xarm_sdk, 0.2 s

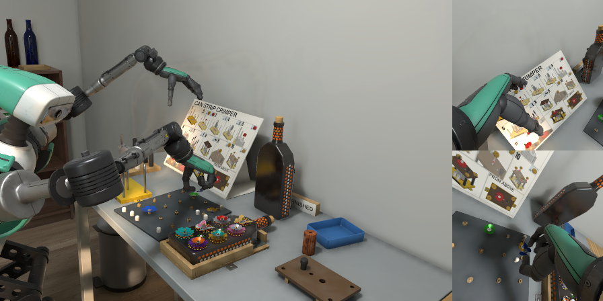R 636 -81 76, 0 0 -100, 99 15 0, 11, tips 17 28 106, 18 64 108, 6 43 70, -10 40 63, -21 40 57. L 666 265 295, 20 -31 -93, -98 -4 -19, 96, tips 15 12 123, 21 -106 124, 4 -106 125, -13 -107 122, -28 -104 102. Base. Camera 354 -1146 555, 31 90 -30, 95 -31 4
right.set_servo_cartesian([636.0, -80.6, 76.1, 180.0, -0.2, 98.5])
right.set_gripper_position(94)
right.move_thumb(17.1, 28.2, 106.1)
right.move_index(17.6, 64.2, 107.7)
right.move_middle(6.3, 43.3, 70.0)
right.move_ring(-9.7, 40.3, 63.0)
right.move_little(-21.3, 40.0, 56.7)
left.set_servo_cartesian([665.5, 264.8, 295.5, -168.3, -18.2, -91.1])
left.set_gripper_position(850)
left.move_thumb(15.1, 12.0, 123.1)
left.move_index(21.1, -105.7, 124.2)
left.move_middle(4.0, -106.2, 125.3)
left.move_ring(-12.5, -106.9, 121.5)
left.move_little(-28.1, -104.4, 102.2)
base.move(0.0, 0.0, 0.0)

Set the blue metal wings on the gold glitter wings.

right.set_servo_cartesian([647.2, -106.8, 80.6, 179.7, 0.1, 89.0])
right.set_gripper_position(84)
right.move_thumb(17.3, 29.1, 105.5)
right.move_index(17.5, 62.4, 106.9)
right.move_middle(6.3, 43.3, 70.7)
right.move_ring(-9.8, 40.3, 62.9)
right.move_little(-21.0, 40.0, 56.6)
left.set_servo_cartesian([665.6, 264.8, 295.8, -168.2, -18.2, -91.1])
base.move(-0.1, 0.0, 0.0)
